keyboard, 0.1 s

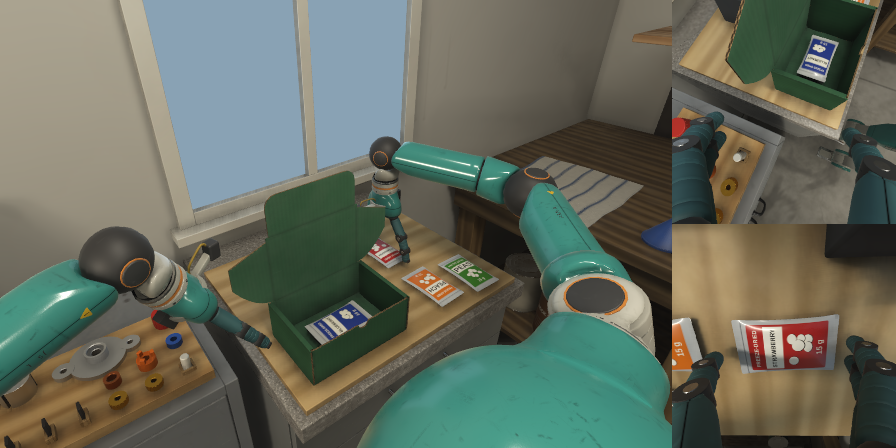R 99 588 858, 0 100 0, -62 0 78, 126, tips 0 -75 145, 12 74 147, -12 74 147. L -181 462 475, 26 85 47, 83 5 -55, 126, tips 0 73 145, 12 -71 147, -12 -71 147. Base. Camera 1504, -2 53 85, 100 3 0

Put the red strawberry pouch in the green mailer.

R> a1 f4 w1
